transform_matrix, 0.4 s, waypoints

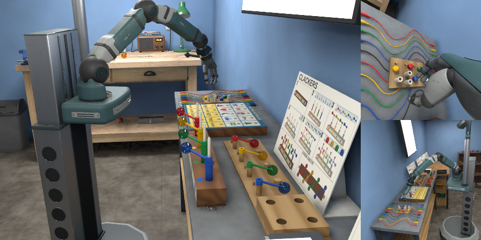R 449 545 120, 4 -19 -98, 42 90 -15, 39, tips 15 19 124, 23 74 125, 7 73 125. Base. Camera 657 -1297 541, -19 93 -32, 98 19 -2
matrix: -0.909 0.416 0.042 0.449 0.401 0.897 -0.187 0.545 -0.116 -0.153 -0.981 0.120; gripper: 0.039; thumb: 0.015 0.019 0.124; index: 0.023 0.074 0.125; middle: 0.007 0.073 0.125
base: 0.000 0.000 0.000

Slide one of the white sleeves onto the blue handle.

matrix: -0.766 0.643 -0.002 0.544 0.643 0.766 0.001 0.598 0.002 0.000 -1.000 0.070; index: 0.023 0.073 0.125
